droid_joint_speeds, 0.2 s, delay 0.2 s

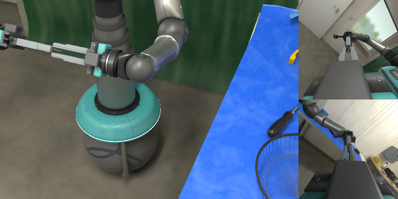R joints 72 44 -98 90 8 44 20, 419 43 208, 0 100 0, 75 0 66, 6. L joints 24 23 -3 87 113 -88 -17, 418 67 207, 1 -100 -1, -60 -1 80, 13. Torso joints 188. Camera 1119 605 823, -68 -28 -68, -36 93 -2

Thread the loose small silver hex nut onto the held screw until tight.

[-0.44, -0.03, 0.62, -0.03, -0.61, 0.05, -1.77, 1.00, 0.06, 0.23, -0.27, -0.01, 0.22, 0.19, 2.10, 0.83, 0.000]
